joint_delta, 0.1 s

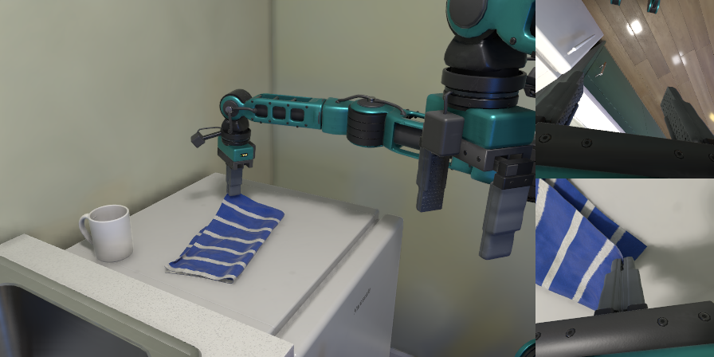R joints 99 61 -103 26 -85 87 -48, 451 -685 67, 6 -7 -100, 21 -98 8, 2. L joints 132 9 -91 85 -49 98 -101, 346 -29 289, 0 0 -100, 0 100 0, 94. Torso joints 122. Camera 650 329 511, -25 -89 -38, -96 28 -1

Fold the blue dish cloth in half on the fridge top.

R470507506505507457504498 L500500500500500500500500
